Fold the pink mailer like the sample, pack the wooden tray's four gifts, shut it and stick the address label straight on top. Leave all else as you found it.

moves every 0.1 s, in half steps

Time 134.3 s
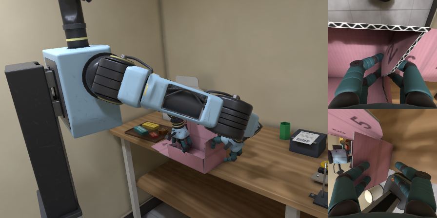C518 R546627493472573562563563454054t519465632i519535631m481535631r481465632e532554396 L508648539510599509432500573000t517509629i519496629m481498629r481512630e436563555

R464488540485506488500
R462500541485506488500
R462512539485504488500t500501500r500497500
R462524539484504488500r500496500e504476557 L492528499502500498500
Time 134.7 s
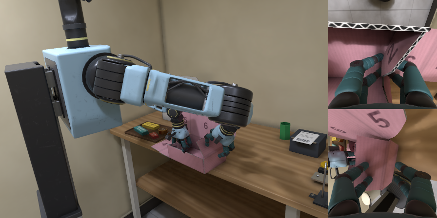C518 R541626499479580557565555447055t519464631i519535631m481535631r481469631e534549401 L508648539510599509432500573000t517509629i519496629m481498629r481512630e436563555

R465532538482506485500r500494500 L492528499500500500500
R469536532477508479500
R474538525469510474500r500494500 L492528499500500502500
R482536516466512469500
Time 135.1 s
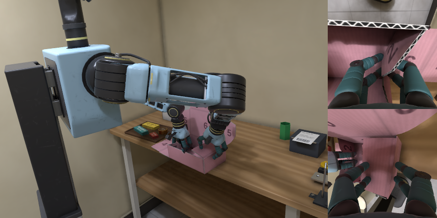C518 R535632504489588547568541439054t519465631i519535631m481535631r481464631e534545413 L508648539508599508432500573000t517509629i519496629m481498629r481512630e436563555

R488532511464514467500 L492528499500502502500
R491526507466514467500
R493522505468512471500r500500501
R495516503476508481500
